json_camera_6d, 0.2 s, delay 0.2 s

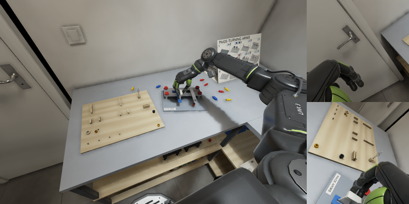R 155 -59 691, 0 70 72, -100 0 -1, 9, tips 15 34 124, 24 59 125, 6 59 125, -10 42 57, -22 41 52. L -541 69 257, 0 69 72, 40 66 -64, 33, tips 15 -23 124, 24 -70 125, 6 -71 125, -10 -40 66, -21 -39 60. Base. Head -23 46. Camera 574, 0 -70 -72
{"right": {"position": [0.155, -0.059, 0.691], "rotation": [0.007, 0.717, -0.697, -1.000, 0.002, -0.008], "gripper": 0.009, "thumb": [0.015, 0.034, 0.124], "index": [0.024, 0.059, 0.125], "middle": [0.006, 0.059, 0.125], "ring": [-0.010, 0.042, 0.057], "little": [-0.022, 0.041, 0.052]}, "left": {"position": [-0.541, 0.069, 0.257], "rotation": [0.917, -0.290, 0.274, 0.399, 0.660, -0.637], "gripper": 0.033, "thumb": [0.015, -0.023, 0.124], "index": [0.024, -0.070, 0.125], "middle": [0.006, -0.071, 0.125], "ring": [-0.010, -0.040, 0.066], "little": [-0.021, -0.039, 0.060]}, "base": [0.000, 0.000, 0.000], "head": [-0.400, 0.798]}

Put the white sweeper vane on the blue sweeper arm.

{"right": {"position": [0.154, -0.056, 0.696], "rotation": [0.016, 0.716, -0.698, -1.000, 0.009, -0.014], "gripper": 0.000, "thumb": [0.015, 0.041, 0.122], "index": [0.023, 0.054, 0.124], "middle": [0.006, 0.056, 0.124], "ring": [-0.010, 0.041, 0.058], "little": [-0.022, 0.041, 0.052]}, "left": {"position": [-0.541, 0.069, 0.257], "rotation": [0.917, -0.291, 0.274, 0.399, 0.660, -0.637], "gripper": 0.033, "thumb": [0.015, -0.023, 0.124], "index": [0.024, -0.071, 0.126], "middle": [0.006, -0.071, 0.125], "ring": [-0.010, -0.040, 0.066], "little": [-0.021, -0.039, 0.060]}, "base": [0.000, 0.000, 0.000], "head": [-0.400, 0.798]}
